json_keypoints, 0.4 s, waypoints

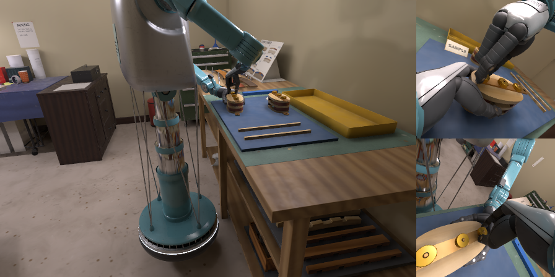R 350 -28 947, 0 0 -100, -31 95 0, 8, tips 10 31 124, 17 62 125, 6 45 63. L 340 -62 901, -25 -92 -31, -97 24 6, 71, tips 16 -3 124, 22 -90 125, 5 -87 125. Base. Camera -218 -1164 1266, 32 85 -41, 93 -37 -5
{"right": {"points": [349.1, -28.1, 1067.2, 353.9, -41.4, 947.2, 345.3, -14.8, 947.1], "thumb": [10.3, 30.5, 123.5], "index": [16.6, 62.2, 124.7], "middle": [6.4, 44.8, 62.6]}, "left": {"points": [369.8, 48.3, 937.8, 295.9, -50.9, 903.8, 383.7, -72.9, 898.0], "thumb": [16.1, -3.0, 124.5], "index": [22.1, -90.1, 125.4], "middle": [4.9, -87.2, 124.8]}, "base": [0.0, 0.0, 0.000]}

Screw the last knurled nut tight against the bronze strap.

{"right": {"points": [349.2, -29.6, 1067.3, 350.6, -39.1, 947.3, 348.6, -19.2, 947.3], "thumb": [25.0, 67.5, 105.6], "index": [22.0, 28.6, 107.4], "middle": [6.4, 44.8, 62.5]}, "left": {"points": [370.6, 48.7, 936.5, 303.6, -52.2, 902.3, 377.1, -70.5, 896.6], "thumb": [19.2, -21.2, 124.5], "index": [21.5, -75.2, 125.4], "middle": [2.9, -85.2, 124.8]}, "base": [0.3, -0.2, -0.001]}
